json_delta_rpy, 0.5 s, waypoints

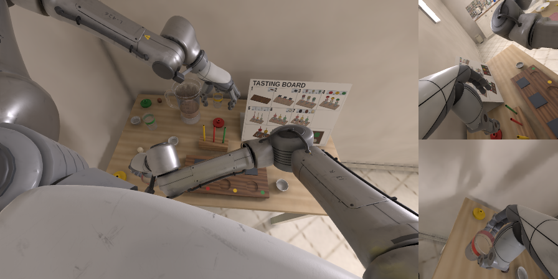R 236 318 118, 0 0 -100, 1 100 0, 48, tips 13 17 134, 26 82 136, 7 81 135, -11 44 65. L 504 141 304, 0 0 -100, -32 95 0, 67, tips 12 -9 134, 26 -93 135, 7 -93 135, -11 -43 72. Base. Head 21 58. Camera 119 29 725, 49 18 -85, 35 -94 0

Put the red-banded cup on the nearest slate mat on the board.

{"right": {"position": {"x": 84.1, "y": -85.5, "z": 30.1}, "rotation": {"roll": -0.3, "pitch": -0.2, "yaw": -1.7}, "grip": 0.32, "thumb": {"thumb_x": 1.0, "thumb_y": 12.0, "thumb_z": -2.0}, "index": {"index_x": -1.3, "index_y": -6.2, "index_z": -0.6}, "middle": {"middle_x": -0.2, "middle_y": -5.2, "middle_z": -1.3}, "ring": {"ring_x": 0.0, "ring_y": 1.5, "ring_z": -4.0}}, "left": {"position": {"x": 0.8, "y": -1.1, "z": 0.1}, "thumb": {"thumb_x": -0.3, "thumb_y": 0.8, "thumb_z": -0.6}, "index": {"index_x": 0.2, "index_y": -0.5, "index_z": -0.2}, "middle": {"middle_x": 0.1, "middle_y": -0.2, "middle_z": 0.1}, "ring": {"ring_x": 0.5, "ring_y": 0.1, "ring_z": -0.7}}, "base": {"forward": 0.2, "left": -0.1, "turn_left": 0.0}, "head": {"pan": -0.1, "tilt": -0.2}}
